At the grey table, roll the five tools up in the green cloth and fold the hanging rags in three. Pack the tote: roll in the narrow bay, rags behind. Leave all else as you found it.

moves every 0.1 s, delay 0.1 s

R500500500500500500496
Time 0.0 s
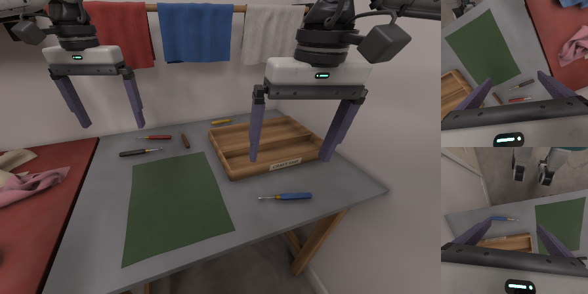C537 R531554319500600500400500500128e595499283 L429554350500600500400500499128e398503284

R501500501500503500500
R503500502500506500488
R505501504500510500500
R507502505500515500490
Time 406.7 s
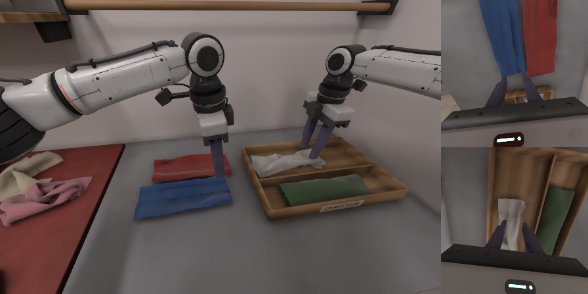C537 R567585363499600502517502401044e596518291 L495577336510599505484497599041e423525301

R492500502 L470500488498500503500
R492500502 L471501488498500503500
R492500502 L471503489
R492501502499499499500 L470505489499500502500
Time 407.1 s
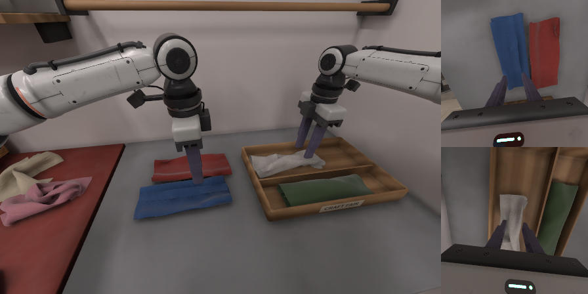C537 R564586364499600502516502401044e593519293 L482578331506600503484498599041e412525299

R492501502 L470506489499500502500
R492502502500500500500 L471507490498500502500
R492502501 L472509490498500502500e479501489
R493503501 L472511490499500502500
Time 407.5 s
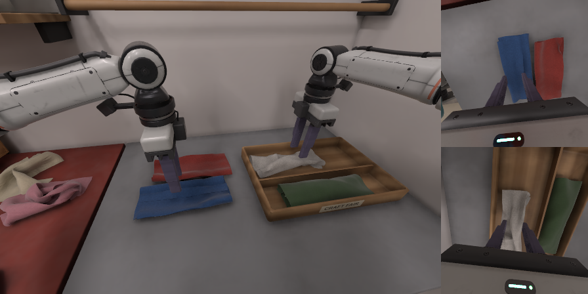C537 R560586365500600501516501401044e589519295 L469581326503600501484499599041e401528294

R493504501 L472511490499500502500
R494505501 L475511491499500502500
R496505500 L479510493
R497504500 L484508495
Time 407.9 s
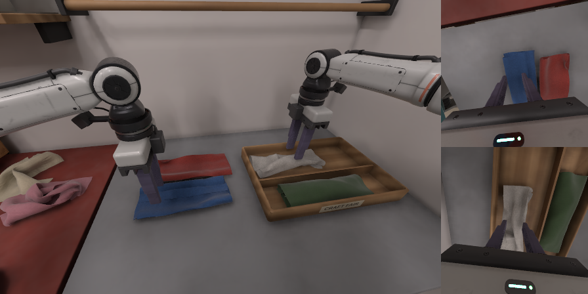C537 R557588365500600501516501401044e588520296 L457586322501600500484500599041e391529288

R498503500 L488505496499500501500
R499504500 L494503497
R500505500
R501506500 L500500500
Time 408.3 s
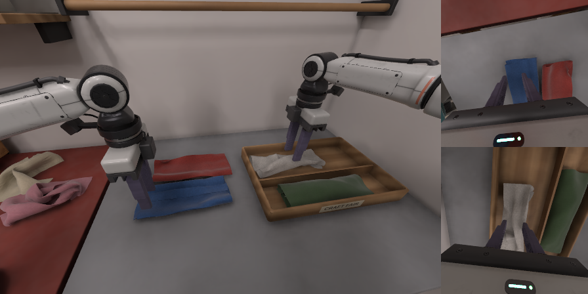C537 R556590365500600501516501401044e588521296 L453588320500600500484500599041e387531285

R500507500
R500507500
R500507500
R500507500
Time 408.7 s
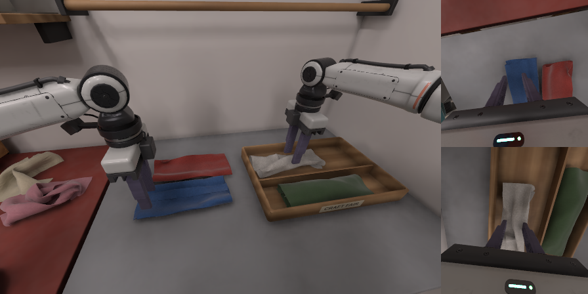C537 R557593365500600501516501401044e588522296 L453588320500600500484500599041e387531285

R500508500
R500507500
R500506499
R500504499
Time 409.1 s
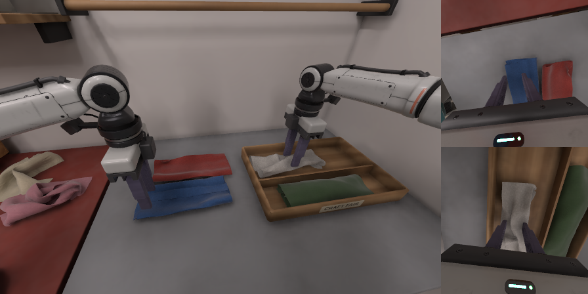C537 R557596365500600501516501401044e588524296 L453588320500600500484500599041e387531285

R500503500
hold
hold
hold
R500502500
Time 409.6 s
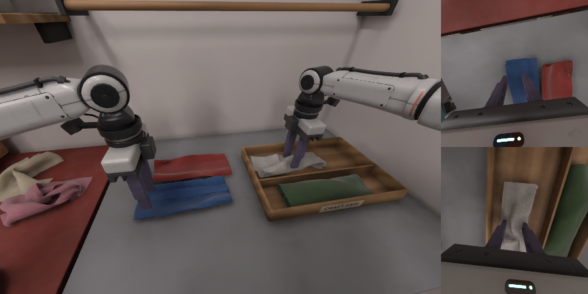C537 R557597365500600501516501401044e589524296 L453588320500600500484500599041e388531285

R500504500
R500504500
R500503500
R500503500
